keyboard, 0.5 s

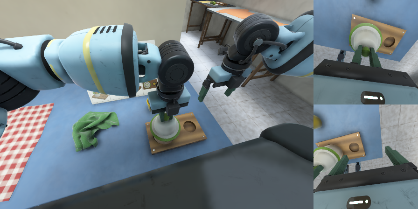R 228 301 280, 0 100 0, 97 0 25, 110. L 34 327 199, 1 100 0, 96 -1 27, 22. Base. Head -15 52. Camera 497, 0 79 62, 100 0 0

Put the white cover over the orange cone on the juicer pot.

L> f4 x22
